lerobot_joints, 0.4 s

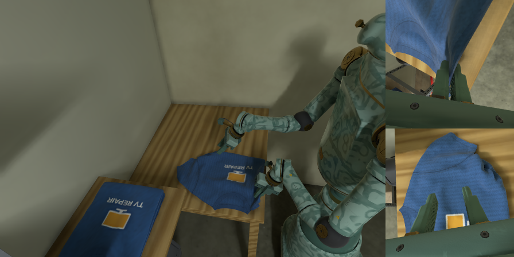R joints 30 -9 -25 83 19 -95 51, 569 -43 208, 58 4 -81, 8 -100 1, 39. L joints 23 21 -66 100 33 -101 9, 378 93 62, 43 9 -90, -90 0 -43, 5. Torso joints 472. Base. Camera 392 758 1042, 27 -72 -64, -96 -25 -12
{"right_j1.pos": 30.4, "right_j2.pos": -9.0, "right_j3.pos": -25.2, "right_j4.pos": 83.0, "right_j5.pos": 19.5, "right_j6.pos": -95.0, "right_j7.pos": 50.5, "right_grip.pos": 35, "left_j1.pos": 23.4, "left_j2.pos": 21.2, "left_j3.pos": -66.4, "left_j4.pos": 100.3, "left_j5.pos": 33.3, "left_j6.pos": -100.8, "left_j7.pos": 8.9, "left_grip.pos": 5, "t1.pos": 472.5, "forward.pos": 0.0, "left.pos": 0.0, "turn_left.pos": 0.0}

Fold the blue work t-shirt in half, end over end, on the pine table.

{"right_j1.pos": 30.5, "right_j2.pos": -9.0, "right_j3.pos": -25.2, "right_j4.pos": 83.0, "right_j5.pos": 19.5, "right_j6.pos": -95.1, "right_j7.pos": 50.5, "right_grip.pos": 35, "left_j1.pos": 42.1, "left_j2.pos": 25.0, "left_j3.pos": -89.6, "left_j4.pos": 100.1, "left_j5.pos": 44.3, "left_j6.pos": -96.9, "left_j7.pos": 25.5, "left_grip.pos": 3, "t1.pos": 472.4, "forward.pos": 0.0, "left.pos": 0.0, "turn_left.pos": 0.0}
